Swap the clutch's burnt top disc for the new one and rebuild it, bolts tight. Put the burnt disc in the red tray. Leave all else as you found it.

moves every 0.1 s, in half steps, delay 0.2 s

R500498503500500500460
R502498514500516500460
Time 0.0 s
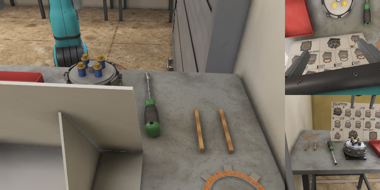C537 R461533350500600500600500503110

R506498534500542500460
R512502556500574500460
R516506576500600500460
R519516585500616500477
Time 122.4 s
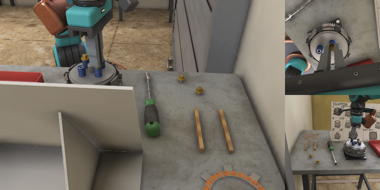C537 R476570372500600500476500403009

R498498501500364500500
R498498501500356500500
R498498501500352500500
R498498501500350500500
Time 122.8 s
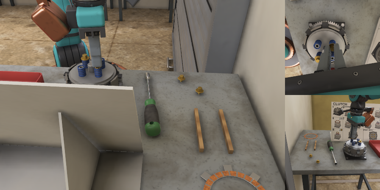C537 R476570372500600500527500404009

R498498501500350500500
R498498501500350500500
R498498501500350500500
R498498501499350498500
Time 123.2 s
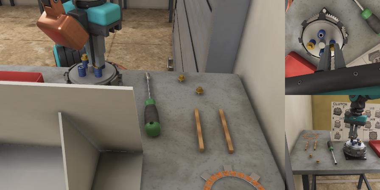C537 R476570372500600500588500453009

R498498501499350498500
R498498501499350498500
R498498501500350500500
R498496501500350500500
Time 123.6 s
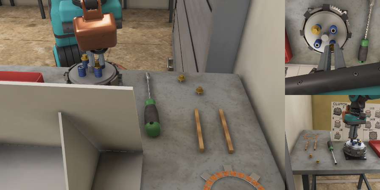C537 R476570372500600500595500532009

R498496501500350500500
R498496501500348500500
R498494501500348500500
R498494501500350500500
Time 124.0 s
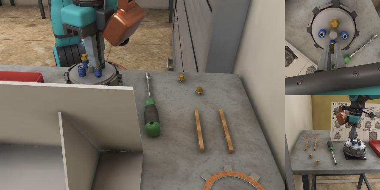C537 R476570372500600500541500591009

R498494501500350500500
R498494501500350500500
R498492501500350500500
R498492501500350500500
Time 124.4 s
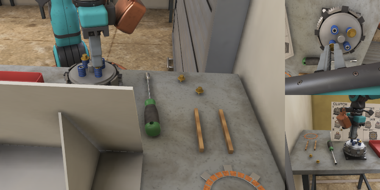C537 R476570372500600500462500592009

R498492501500350500500
R498492501500354500500
R498492501500382500500
R498494501500418500500
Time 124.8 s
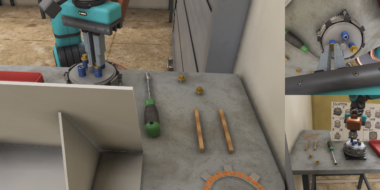C537 R476570372500600500406500535009

R498494501500454500500
hold
hold
hold
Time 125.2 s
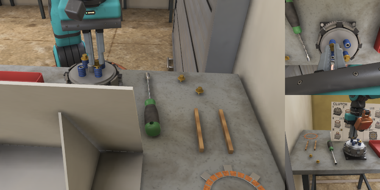C537 R476569372500600500402500482009

hold
hold
R510480505500526500500
R524466509500554500500
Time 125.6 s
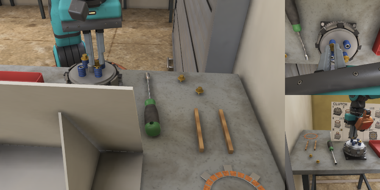C537 R476570372500600500402500479009

R550462515500586500500
R574472520500606500500
R591484524500618500500
R600490526499624498500
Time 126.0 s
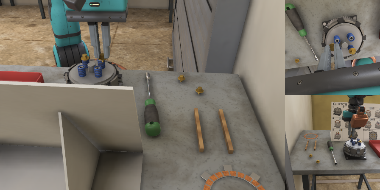C537 R481566373500600500400500509009

R604496528499628498500
R606496527499630498500
R606498527500630497500
R606498527500628497500
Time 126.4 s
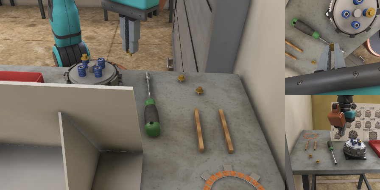C537 R497564377499600500428499569009

R604508528500630497500
R602518528499632498500
R592540526499634498500
R577566521499636498500
